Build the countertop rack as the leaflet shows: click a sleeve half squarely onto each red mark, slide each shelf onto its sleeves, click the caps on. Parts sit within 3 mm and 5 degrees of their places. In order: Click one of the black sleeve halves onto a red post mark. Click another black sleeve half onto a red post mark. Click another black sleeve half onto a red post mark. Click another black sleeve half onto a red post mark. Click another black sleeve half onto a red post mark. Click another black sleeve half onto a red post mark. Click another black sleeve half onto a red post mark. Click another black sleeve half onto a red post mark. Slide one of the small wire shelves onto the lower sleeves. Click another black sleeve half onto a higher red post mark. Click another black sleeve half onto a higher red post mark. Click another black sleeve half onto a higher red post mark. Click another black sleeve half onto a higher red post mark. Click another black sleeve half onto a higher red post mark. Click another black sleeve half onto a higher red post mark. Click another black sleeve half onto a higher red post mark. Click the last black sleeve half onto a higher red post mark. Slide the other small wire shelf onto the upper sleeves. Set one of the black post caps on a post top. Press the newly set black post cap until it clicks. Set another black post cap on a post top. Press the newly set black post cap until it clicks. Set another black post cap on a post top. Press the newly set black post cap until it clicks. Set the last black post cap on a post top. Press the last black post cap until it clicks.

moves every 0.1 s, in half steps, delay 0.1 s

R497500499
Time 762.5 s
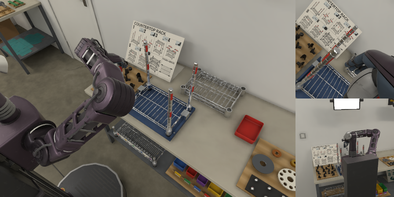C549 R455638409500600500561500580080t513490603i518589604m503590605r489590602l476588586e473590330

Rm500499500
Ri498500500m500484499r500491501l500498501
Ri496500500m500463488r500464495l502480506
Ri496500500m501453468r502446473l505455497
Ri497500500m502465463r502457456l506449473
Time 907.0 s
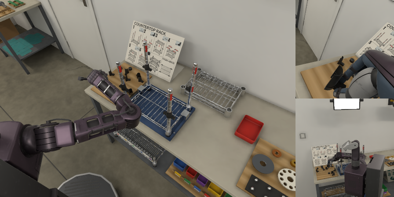C549 R419688444474595517514486598004t513527605i514548606m506537556r492535550l482534545e471664367

R544424424503518508500r500500498e525350398
R545420426500518507500
R544418428500518507500
R545416430497518507500
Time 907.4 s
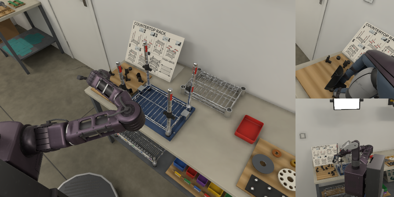C549 R428672429471593522527486595003t512527605i513549606m506537554r492535548l482535543e477636347

R544418431497520507500
R543414434494520506500
R541414438493520504500
R542412440491520504500
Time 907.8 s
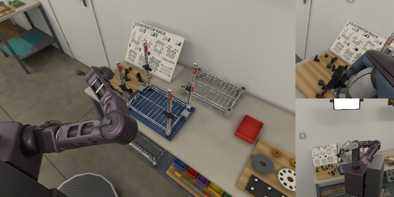C549 R438656416471592524541489591003t512527605i513549606m506537554r492535548l482535543e472619325

R543412441491518504500
R541412442489518505500
R539414446489518505500
R532428453489516502500
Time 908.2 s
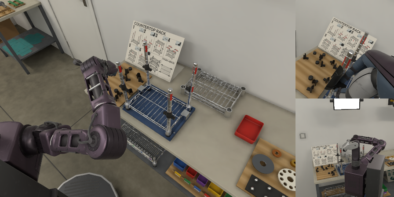C549 R447638404471593522553496585003t512527605i513549606m506537554r492535548l482535543e466614311

R523444466493512500500
R512468482496508500500
Rt502509498i502491497
Rt501506499i501493498m500500501r500500501l501500501
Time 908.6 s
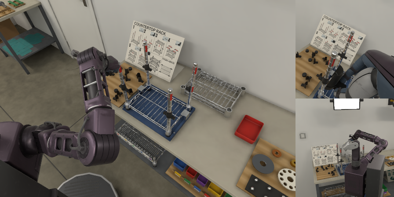C549 R451628397471594521559500581003t512527605i513549606m506537554r492535548l482535543e462611306

Rm500500502r500500502
Rl500499502
Rt501507498m500500502
hold
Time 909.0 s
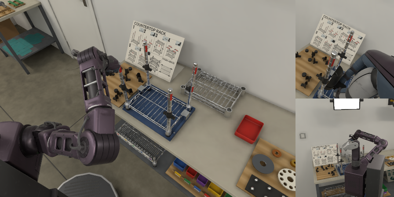C549 R451628397472594521559500581004t513526605i513548606m506537556r492535549l482534545e462611307

R495502503
hold
Rr500499501
hold
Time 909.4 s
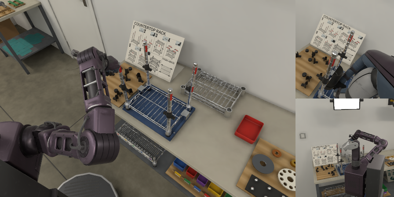C549 R451629398472594521559500581004t513526605i513549606m506537557r492535550l482534545e462611307

hold
B500499500
B499494500
R499500503 B496487500
B494478500
B492471500
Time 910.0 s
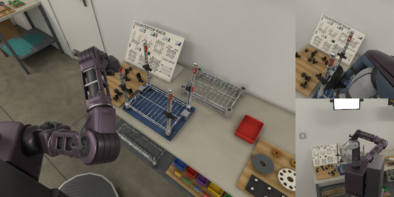C549 R453629398472594521559500581004t513526605i513549606m506537557r492534551l482534545e464611307

B491464500
B489458500
B487453500
B486449500
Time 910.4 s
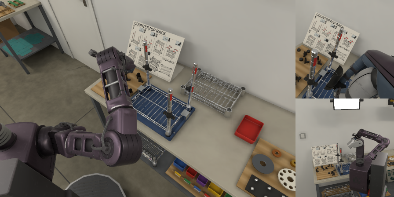C549 R468629396472594521559500581004t513526605i513549606m506537557r492534551l482534545e480611305

B485445500
B484442500
B483439500
B483437500
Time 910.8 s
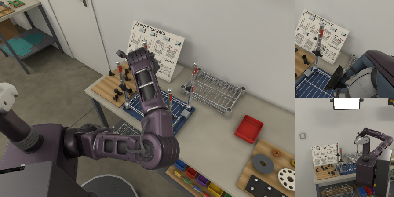C549 R492629394472594521559500581004t513526605i513549606m506537557r492534551l482534545e503611303

B484438500
B484439500
B484441500
B485444500
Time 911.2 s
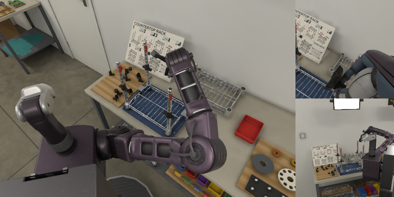C549 R520629392471594521559500581004t513526605i513549606m506537557r492534551l482534545e530611301

B486447500
B487451500
B488457500
B490463500
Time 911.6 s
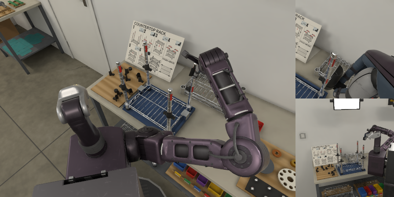C549 R543629389471594521559500581004t513526605i513549606m506537557r492534551l482534545e554611298

B492470500
B494477500
B496485500
B498492500
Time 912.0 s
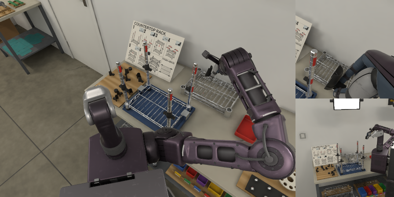C549 R557629388471594521559500581004t513526605i513549606m506537557r492534551l482534545e568610297

hold
hold
hold
hold
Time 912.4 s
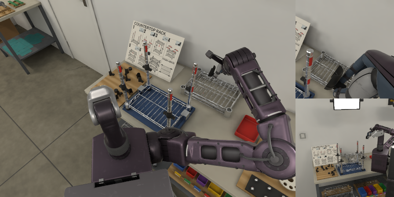C549 R559629388472594521559500581004t513526605i513549606m506537557r492534551l482534545e570611297

R500504504
R498524516498502497500
R497548528497502495500
R498572542493502493500e528516539
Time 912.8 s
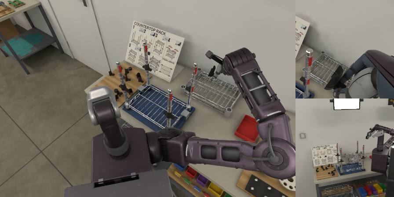C549 R559630389472594520560500580004t513526605i513549606m506537557r492534551l482534545e570610298

R498590549493504493500e532520553
R499598553493504493500
R497598550495504492500
R493598545495502492500
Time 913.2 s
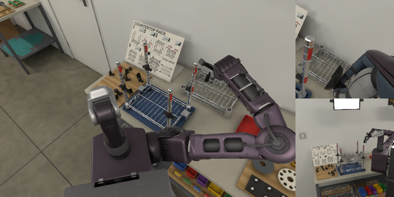C549 R560649399478596516562501579004t513526605i513549606m506537557r492534551l482534545e576613310

R494600542496502493500t501508498i502491497l501500500
R494598539497502495500t501509498i502490497m500500499r500501499
R494596535500502496500t501510497l500500499
R492582529500502496500t501511497i501489496m500500498r500501498l500501499
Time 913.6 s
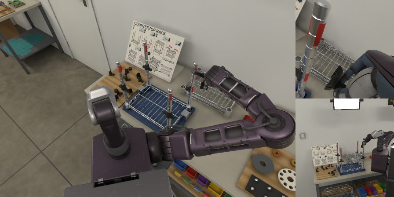C549 R559670407482597513563501578004t513526605i514548606m506537556r492535550l482534545e580617323

R494562520i501490496l500501499
R496534512t501510498i501491497m500500498l500501499
Rt501507498i501494498m499500500
Rm500500501r500500501l500499501
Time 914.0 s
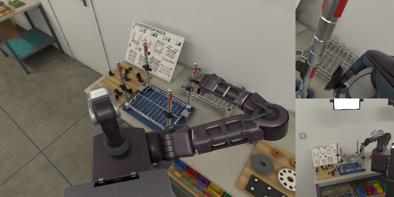C549 R558681411483598513563500577004t513526605i513548606m506537555r492536549l482535544e582622328

R497498499i501493498m500500502
Rr500499502
hold
hold
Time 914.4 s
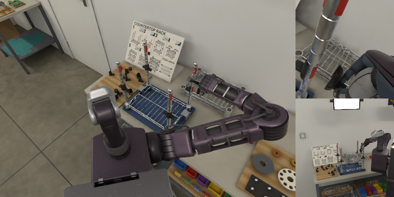C549 R558681411484598513563500577004t513526605i513549606m506537556r492535550l482534545e582622328

R499498498
hold
hold
hold
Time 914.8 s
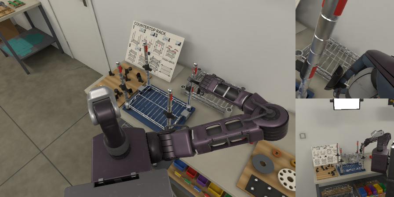C549 R558680411484598513563500577004t513526605i513548606m506537556r492535551l482534545e582622328

R488510510502498499500
R477520520506496498500
R470522524
R471516521504498500500
R475506516
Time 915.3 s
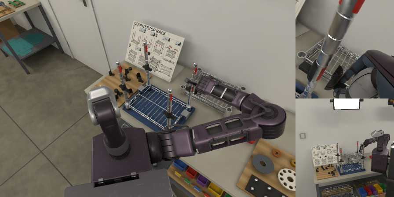C549 R555684414484597516562498579004t513526605i513548606m506537556r492535551l482534545e584628334

R478502514
R483498514
R483498514498500501500
R485500510
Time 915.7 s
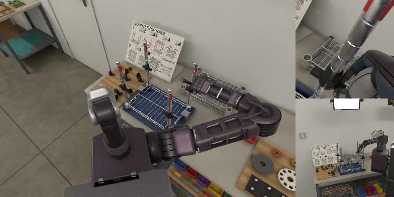C549 R551684417484597516562497579004t512526605i513548606m506537556r492535551l482534545e584632337

R485500510
R483500511t504508498i501492497l501500501
R482500512t505509498i501491497l501500500e499516517
R480498513t506510498r500501499e501520516
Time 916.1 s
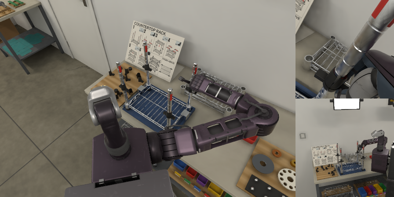C549 R550684418484597516562498579004t510526605i513549606m506537556r492535551l482534545e585637340

R478498517t506511498i502490497m500500499l500501499e499522520
R479498516t503512497m500500498r499501498l500501499e500522514
Rl500501499e500514507
Rm500500498r500500498l500500499
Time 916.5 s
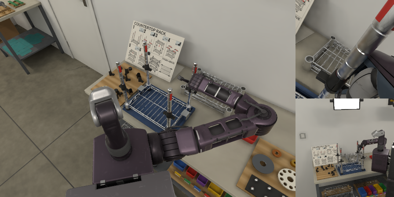C549 R549684419484598515562498578006t508526605i513551607m506537555r492536550l482535545e585640343

hold
hold
R493502504
R499502498t507511498i502488496
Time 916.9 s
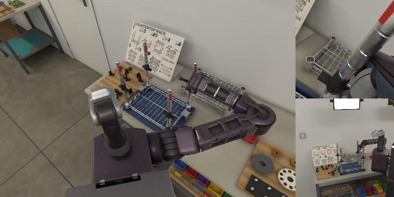C549 R548684419484598515562498578006t506526604i513552607m506537554r492535548l482535544e585640343

R506502494t507510498i502489497m500500501r500500501
R509502492503498501500l500500501
R514502489t504509498i502490497m500500502
R516502487t501508498i501491497r500500501
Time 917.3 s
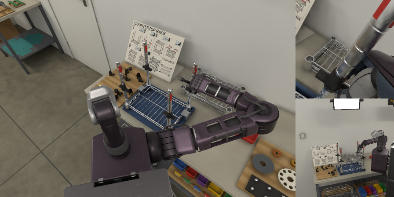C549 R550684417483597517561497579004t512526605i514549606m506537555r492535549l482535544e584631338

R511500491t500508498m500500502l501499501
R508500495r500499501
R505500497i501494498r500499501
hold
